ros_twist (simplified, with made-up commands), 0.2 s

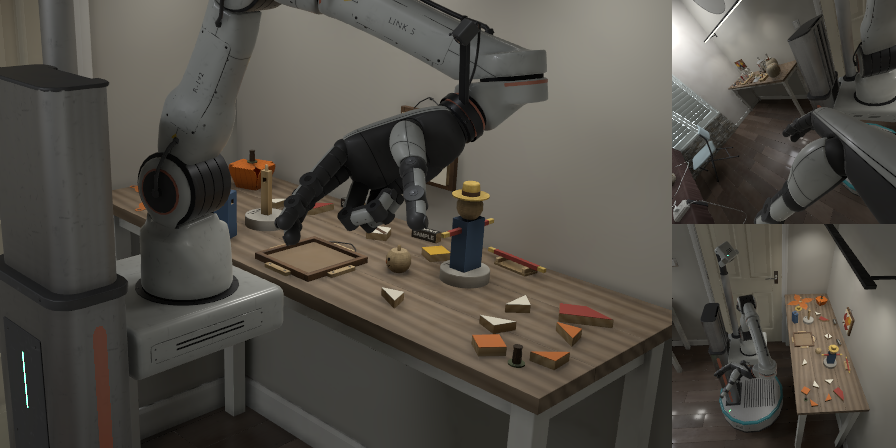R -56 -488 1183, -78 -38 -50, -31 92 -22, 136, tips 21 -15 176, 34 146 178, 9 148 178, -14 57 95, -30 54 88. Base. Camera -748 -1154 1499, 67 67 -32, 71 -70 3

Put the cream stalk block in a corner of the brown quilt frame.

twist: {linear: {x: 0.095, y: -0.036, z: 0.036}, angular: {x: 0.00, y: -0.12, z: 0.33}}
gripper: {position: 0.119}
thumb: {thumb_x: 0.000, thumb_y: 0.040, thumb_z: 0.002}
index: {index_x: 0.000, index_y: -0.040, index_z: -0.003}
middle: {middle_x: 0.000, middle_y: -0.039, middle_z: 0.000}
ring: {ring_x: 0.000, ring_y: 0.000, ring_z: 0.000}
little: {little_x: 0.000, little_y: 0.000, little_z: 0.000}
cmd_vel: {linear: {x: 0.000, y: 0.000}, angular: {z: 0.00}}
